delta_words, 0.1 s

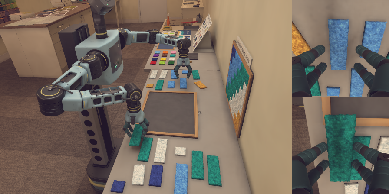R -88 655 731, 0 100 0, 99 0 -16, 43, tips 19 -29 131, 19 30 131, -19 30 131, -19 -30 131. L 209 644 1271, 0 100 0, -99 0 13, 52, tips 19 34 131, 19 -34 131, -19 -34 131, -19 34 131. Base. Camera 711, -4 53 85, 100 7 0

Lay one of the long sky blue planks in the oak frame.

R right 32 up 6 away 57 tipaway 0 close 14t500504499i500494499m500494499r500506499 L right 1 down 1 tipaway 0 open 1t500501500i500500500m500500500r500500500 B500500500
